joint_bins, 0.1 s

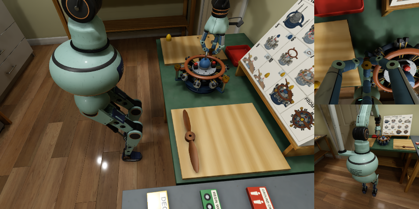R joints 7 29 101 1 42 118, 484 -63 905, 0 0 -100, -59 -81 0, 18, tips 0 -17 145, 15 8 145, -15 9 145. Torso joints 268. Base. Camera 204 -758 1342, 2 67 -74, 100 -8 -4

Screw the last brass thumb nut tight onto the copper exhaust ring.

128 128 129 128 127 173 43 128 128 128 128 128 128 128 128 128 128 128 128 128
